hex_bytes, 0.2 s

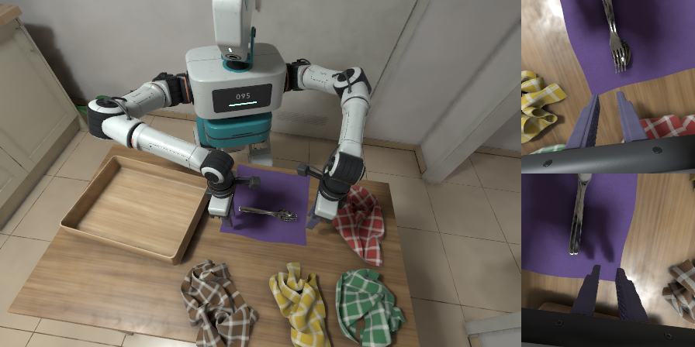R -52 742 373, 7 100 -1, -15 0 -99, 25. L 191 701 354, -8 100 2, 29 1 96, 28. Base. Camera 800, 5 80 59, 100 -6 0

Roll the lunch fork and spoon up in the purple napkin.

7DB8518517F581A800D3285873199E7EB7F66FCD31800800800
